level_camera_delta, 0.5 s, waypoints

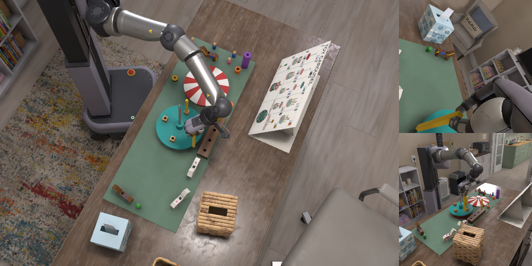R 30 1433 534, 0 100 0, -98 0 -22, 2, tips 13 27 104, 14 46 106, 5 37 56, -8 35 50. Base. Camera 1671, 3 93 35, 100 -4 0

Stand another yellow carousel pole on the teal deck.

R424500539500568500498t501505499i501495498m500500500r500500500 B500500500
